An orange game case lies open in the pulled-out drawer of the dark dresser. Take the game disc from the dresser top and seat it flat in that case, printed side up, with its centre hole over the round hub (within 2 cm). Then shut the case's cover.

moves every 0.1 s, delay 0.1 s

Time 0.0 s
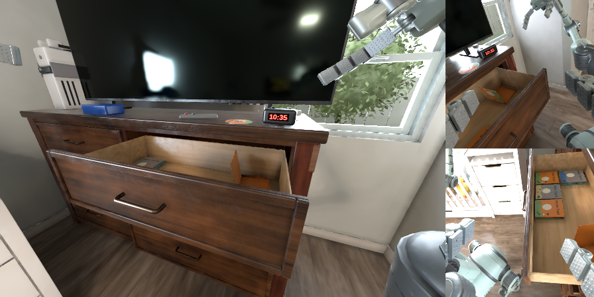C520 R540490311418555514536530588116e627526271 L436489295592520534534503406116e374551232

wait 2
R500501502500501499500
R500502505500502498500
R500503507500503497500
R499504510500504497500
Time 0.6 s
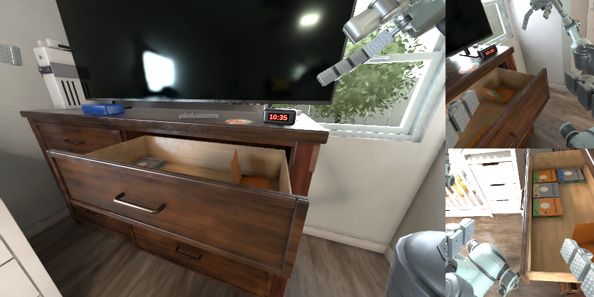C520 R540490313419557516538529588116e627525271 L436489295592520534534503406116e374551232

R499505513500505495500
R500506516500505494500
R500507518500506493500
R501508520500508492500
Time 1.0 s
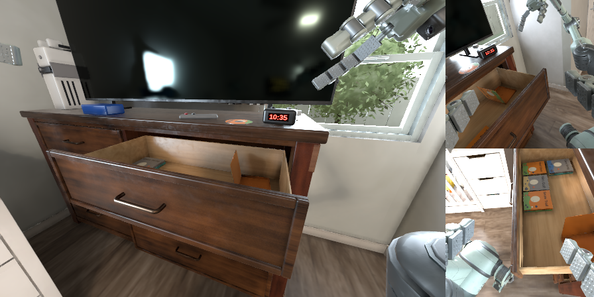C520 R539493319426563522547526585116e626521271 L436489295592520534534503406116e374551232

R501508522500509491500
R501509524501509490500
R502511526501509488500
R503511527502509487500e492477504
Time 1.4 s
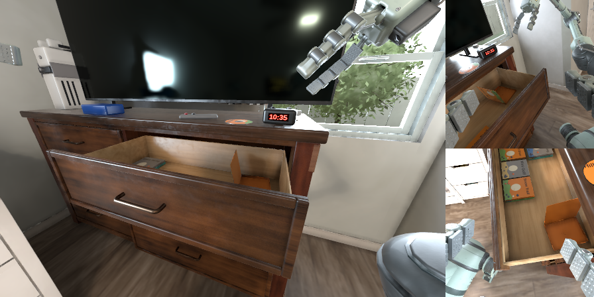C520 R540498331442575532563516576116e623509270 L436489295592520534534503406116e374551232

R502510528502508487500e491477507
R502511529502508486500e489476508
R503511529503509485500e487475508
R502510529504508485500e486476510
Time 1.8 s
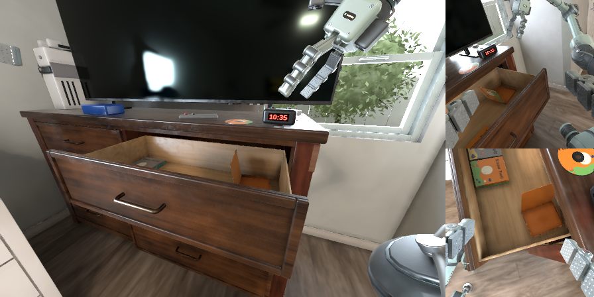C520 R542502343465585540574499568116e618498274 L436489295592520534534503406116e374551232

R501509530504507485500e484475513
R500509531504506484500e482475515
R499509530505505483500e480477517
R497510529506504483500e479480518
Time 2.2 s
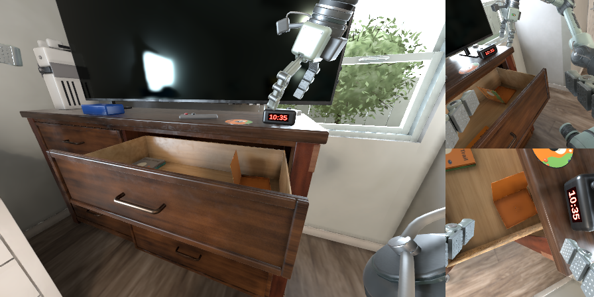C520 R542507357491588547576476560116e610486281 L436489295592520534534503406116e374551232

R495510530506503484500e478482520
R492509529505502485500e476483522
R490510528505501485500e475485523
R488511527506500485500e475489524
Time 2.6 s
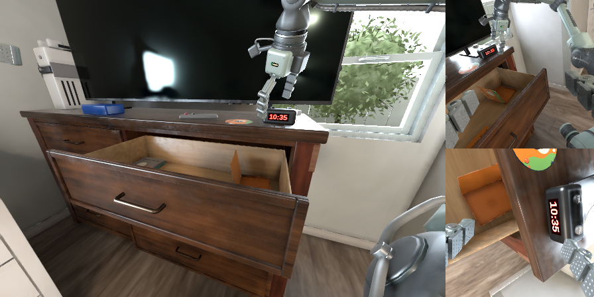C520 R539511370515584553569453555116e599478291 L436489295592520534534503406116e374551232

R486511526506498486500e476492525
R484512525505497487500e476494525
R483513524505497488500e475496524
R481515522505496489500e476499523
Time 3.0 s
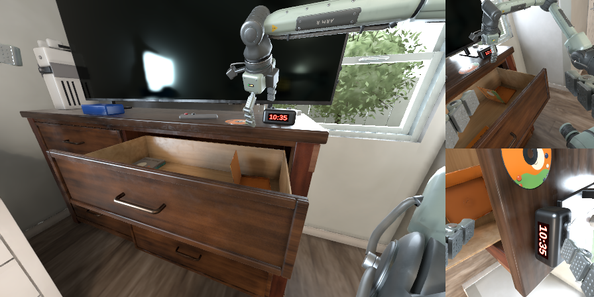C520 R532516382530574559556436552116e587475303 L436489295592520534534503406116e374551232

R480515519505496490500e478502523
R481515517504496491500e479503522
R481515516504495492500e481505520
R481516514503495493500e483506518
